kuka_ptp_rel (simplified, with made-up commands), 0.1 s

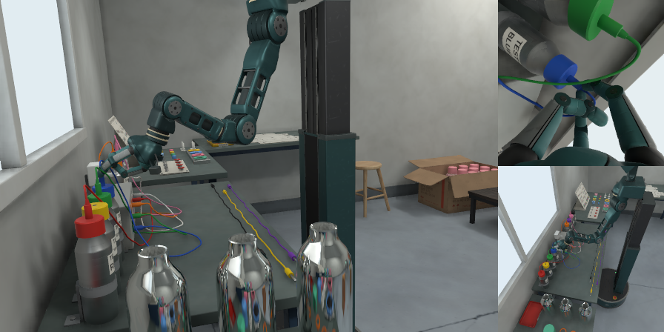R joints -30 21 97 -12 -97 28, 599 201 239, 90 -1 -43, 43 -1 90, 17, tips 0 29 105, 9 5 153, -9 5 153. Torso joints 763. Base. Camera 497 1277 447, -25 -95 -20, -96 26 -5

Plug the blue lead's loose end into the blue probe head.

PTP_REL {A1 -0.01, A2 0.21, A3 0.58, A4 -0.03, A5 -0.75, A6 -0.14}
GRIP(21.4)
